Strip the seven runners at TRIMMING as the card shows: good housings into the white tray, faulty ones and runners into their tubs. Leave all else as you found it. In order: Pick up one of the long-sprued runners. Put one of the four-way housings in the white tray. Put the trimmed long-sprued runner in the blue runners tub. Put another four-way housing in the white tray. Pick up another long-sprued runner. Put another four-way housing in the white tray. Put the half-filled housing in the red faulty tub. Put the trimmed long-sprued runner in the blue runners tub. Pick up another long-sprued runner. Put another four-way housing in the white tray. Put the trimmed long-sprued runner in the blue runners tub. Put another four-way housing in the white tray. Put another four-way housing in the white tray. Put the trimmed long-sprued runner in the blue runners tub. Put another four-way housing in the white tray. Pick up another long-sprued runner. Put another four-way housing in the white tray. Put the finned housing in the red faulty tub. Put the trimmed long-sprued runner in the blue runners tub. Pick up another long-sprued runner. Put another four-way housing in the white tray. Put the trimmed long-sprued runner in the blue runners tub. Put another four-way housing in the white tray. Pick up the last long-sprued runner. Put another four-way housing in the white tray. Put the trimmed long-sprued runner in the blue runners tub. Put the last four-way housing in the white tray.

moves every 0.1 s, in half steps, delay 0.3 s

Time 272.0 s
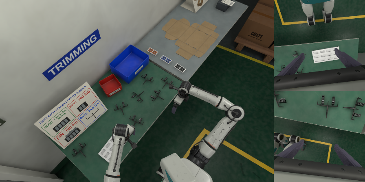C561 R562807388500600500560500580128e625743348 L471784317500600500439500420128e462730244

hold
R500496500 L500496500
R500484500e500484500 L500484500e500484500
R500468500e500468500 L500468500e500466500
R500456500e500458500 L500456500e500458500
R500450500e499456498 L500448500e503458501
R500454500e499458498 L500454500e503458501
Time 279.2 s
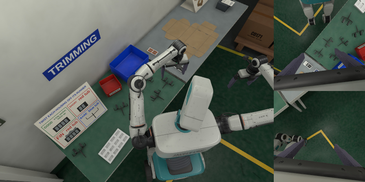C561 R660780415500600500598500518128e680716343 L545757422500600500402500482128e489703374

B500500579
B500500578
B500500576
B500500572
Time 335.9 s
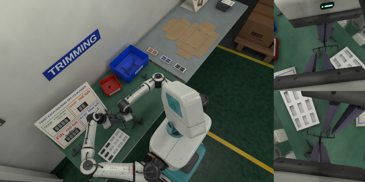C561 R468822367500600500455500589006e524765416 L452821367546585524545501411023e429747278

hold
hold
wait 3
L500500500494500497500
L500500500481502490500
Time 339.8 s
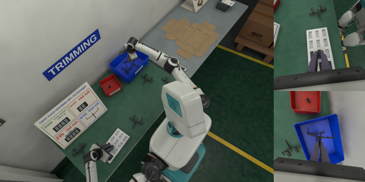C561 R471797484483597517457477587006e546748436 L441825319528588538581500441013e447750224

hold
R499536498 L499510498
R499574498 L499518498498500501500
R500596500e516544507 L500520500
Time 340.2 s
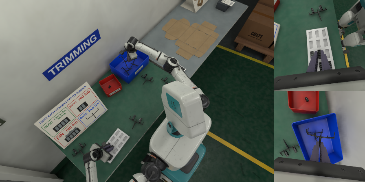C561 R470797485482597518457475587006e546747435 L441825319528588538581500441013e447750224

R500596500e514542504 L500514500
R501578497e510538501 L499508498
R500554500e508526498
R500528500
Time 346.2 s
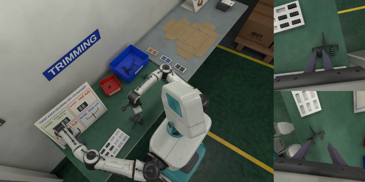C561 R484811375500600500455500589072e536756429 L385832324518597483431500427023e430752289

L500500500500500500477
hold
hold
hold
L500496500
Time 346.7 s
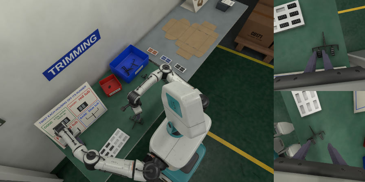C561 R484811375500600500455500589072e536756429 L385832324518597483431500427023e430752289

L500474500
L501452502500498500500
L516450509500490500500
L532462521500482500500e499468482
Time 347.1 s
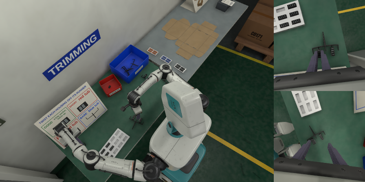C561 R484811375500600500455500589072e536756429 L385831324518597483431500427013e430752288

L550480532500472500500
L563492540499462498500
L571498545501456497500
L573500549502454499500
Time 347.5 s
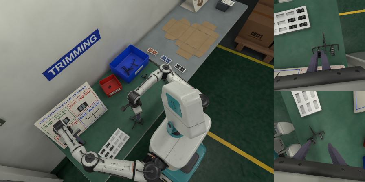C561 R484811375500600500455500589072e536756429 L388822326518597484437499423013e430746285

L574500551502454499500e500488484
L574498551502454499500e500486488
L575498550499454498500e502486492
R497500499 L575498550499454498500
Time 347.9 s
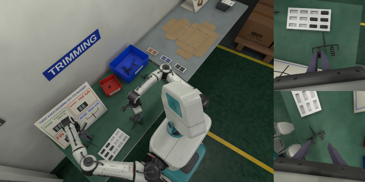C561 R484811375500600500455500589072e536756429 L403821336522597491464499407013e429744280

R491502496497500506500 L575500550502454499500
R481506490492500514500 L574500551502454499500
R469508485489500522500 L573498549502454499500
R461508483487500526500 L575498550500456500500e504482516
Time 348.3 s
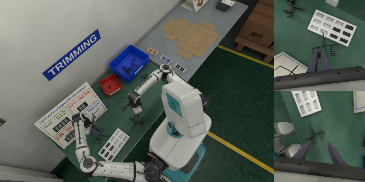C561 R484811375500600500455500589072e535756429 L420821347524597498498499400013e430741279

R460508481486500528500 L580500550500462500500e506478524
R464508484487500526500 L579500548501470497500
R473506488488500520500 L563500536501484497500
R481504490493500516500 L545498523
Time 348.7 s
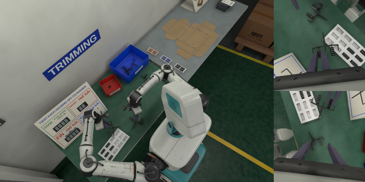C561 R479812373488599494455500589072e539760431 L434821357523597507528500404013e430738280

R490502494 L525498512500498500500
hold
hold
hold
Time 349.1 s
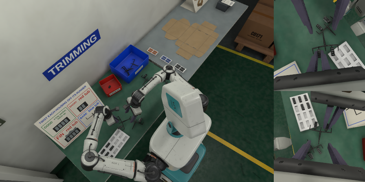C561 R471814369470594485455500589072e543765433 L450820366522597510544500410013e431736286

hold
R493522495
R486542492498500501500
R486542492
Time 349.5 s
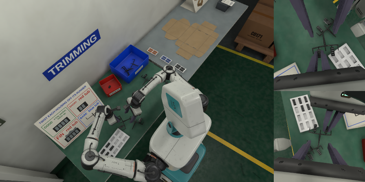C561 R471814369469594485455500589072e543765433 L451820366522597511545500411013e431736287

R490530494
R495516496 L500500500
R499506498
hold
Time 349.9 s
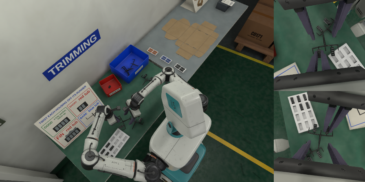C561 R469820368469594484455500589072e542769431 L451820366522597510545500411013e431736287

hold
R500500500500502500460
R500500500500502500460
R500500500500500500460
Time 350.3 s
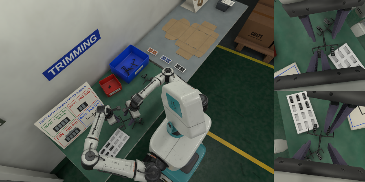C561 R468823367469594484455500589072e542770431 L451820366522597510545500411013e431736287

hold
R500500500500500500460
R500500500500500500460
R500500500500500500468
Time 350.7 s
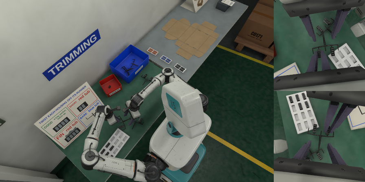C561 R468823367469594484455500589057e542770431 L451820366522597510545500411013e431736287

hold
hold
hold
L500500500499500498500
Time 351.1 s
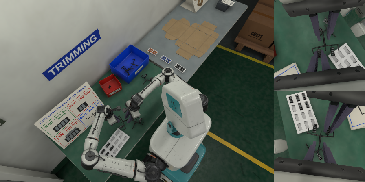C561 R468823367469594484455500589017e542770431 L451820366522597510545500411013e431736287

L500500500487500493500
L500502500475500488500
L501502502472502486500
L500500500472500486500
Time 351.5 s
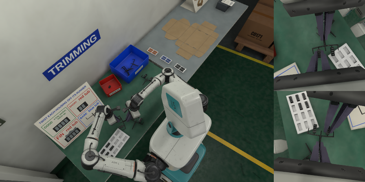C561 R468823367469594484455500590005e542770431 L451820366523597509545498411013e431736287

L500500500472500486500
L497498499475500488500
L484488488485500494500
L469480474496498500500e497482486
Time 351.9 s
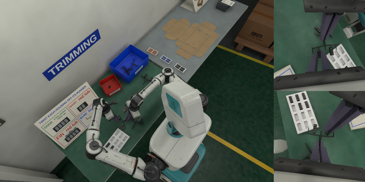C561 R468823367469594484455500590005e542770431 L451821366532594491544477413013e434739300

L473486455503492505500
L488500441508486510500
L497510424511482512500
L503514414512478514500
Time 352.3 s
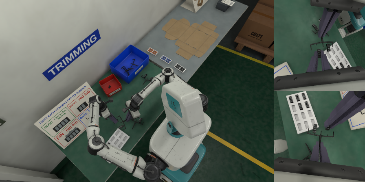C561 R468823367469594484455500589005e542770431 L447818363536591481544465417013e436740305

L505516410514476513500
L507516409513476511500
L506516408513476511500
L506516408513478511500
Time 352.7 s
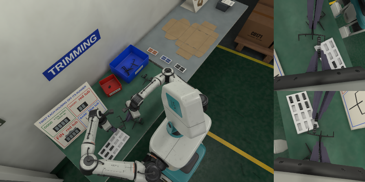C561 R468823367469594484455500589005e542770431 L446820346529596494559478422013e431735281

L506516412514478508500
L506514419513480507500
L505512438510484506500
L502508458506488503500
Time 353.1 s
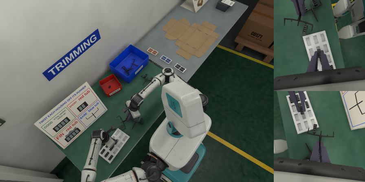C561 R468823367469594484455500589005e542770431 L447824325520598510573492432013e434737250

L500504479
L501502493
hold
L500500500500500500500
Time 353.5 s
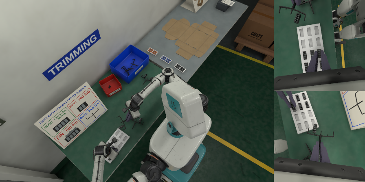C561 R468823367469594484455500589005e542770431 L448826313514597520581500441013e444746227

hold
L500510500
L500518500
L500518500
L500514500501500502500
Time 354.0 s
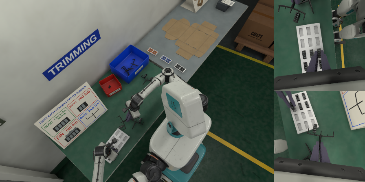C561 R468823367469594484455500589005e542770431 L448826313515597519581500441013e445747227

L500508500
hold
hold
L500500500500500500510
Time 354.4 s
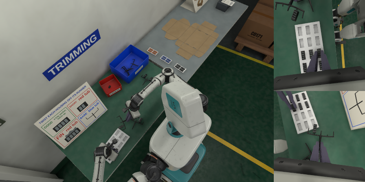C561 R468823367469594484455500589005e542770431 L448830313514597519581500441013e444747227

hold
hold
hold
hold
hold
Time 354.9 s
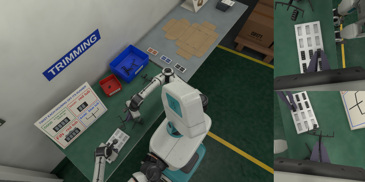C561 R468823367469594484455500589005e542770431 L448830313514597520581500441022e444747227

L499488503
L500468509501502497500
L503458526502510495500
L501466547503520494500
L499474569507526492500
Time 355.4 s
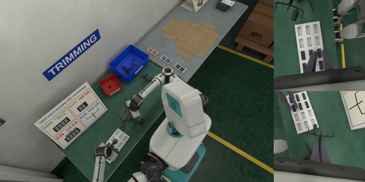C561 R468823367469594484455500589005e542770431 L448829313514597520581500441023e444747227

L501476580508530489500
L503474585509532488500
L503474588511532487500
L505476584512532489500
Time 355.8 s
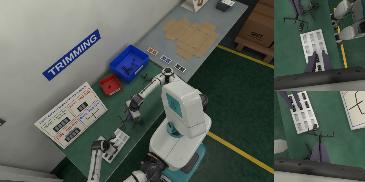C561 R468823367469594484455500590005e542770431 L448822321520596520574499433023e439742236

L510480581513530491500
L522488568511520491500
L532498546507510496500
L529504523
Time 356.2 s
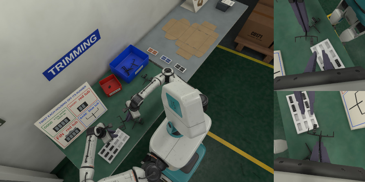C561 R468823367469594484455500590005e542770431 L449816342535592519553498415023e432739255

L516502507
hold
hold
hold
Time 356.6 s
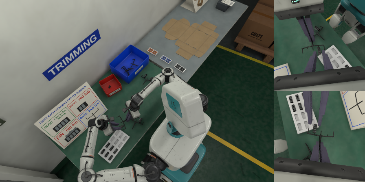C561 R468823367469594484455500589005e542770431 L455815353540589520543501410023e430740265

hold
L506512503
L511522508497498499500
L512524509
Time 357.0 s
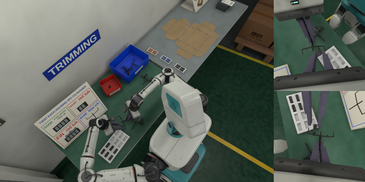C561 R468823367469594484455500589005e542770431 L455815353540589520544501410023e430740265

L510518506498498501500
L505510502
hold
L500500500
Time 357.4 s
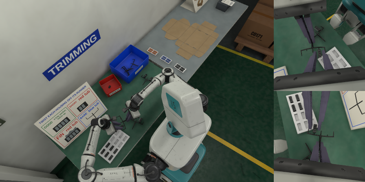C561 R468823367469594484455500590005e542770431 L457818354540589520544500410023e430741267

hold
L500500500500500500477
hold
hold
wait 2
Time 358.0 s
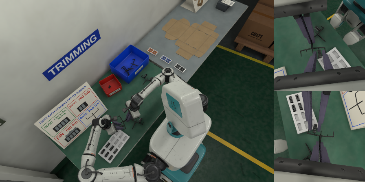C561 R468823367469594484455500589005e542770431 L458820354540590520545500411023e429741268

hold
L500500500497500499500
L500500500488500495500
L500500500477498488500
L499500503471498484500
L499500503469500485500
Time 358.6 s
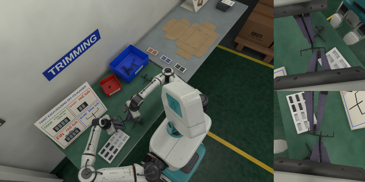C561 R468823367469594484455500589005e542770431 L458820354540590519545499411013e429741268

L501500502472500486500
R502498504 L496500497476498490500
R514488517500502500500 L476500481489492497500e501494502
R529480536499508498500 L456498465504486507500
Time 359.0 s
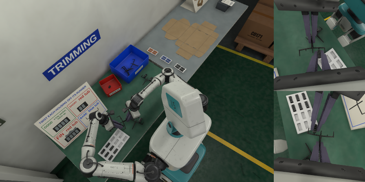C561 R468823367469594484455500590005e542770431 L458819355549587501544476414013e429742281

R526474563498518496500 L452506451516474516500
R516470587498526492500 L458518445523462521500
R510468602499532489500 L463524445528458521500
R508466605500534491500 L467522449528460517500
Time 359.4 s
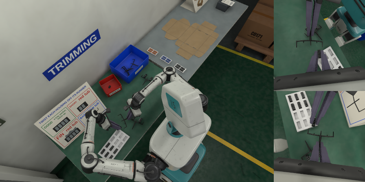C561 R471820371469594485458501591005e546769433 L453819351551586497548468419013e430742281

R508464605501534493500 L475516459525468512500
R511464606501534493500 L482512471517478506500
R511464606499534494500e533470514 L490508485508488502500
R509466607500534496500e526472511
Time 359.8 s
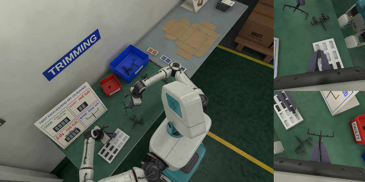C561 R474813392471595490480504598005e555765439 L444824339534590527574492433013e433743249

R509466607502534495500e523476508 L500500500
R510468604502536495500e515478506
R509476607503536496500e516482505
R509488612503536496500e511488503
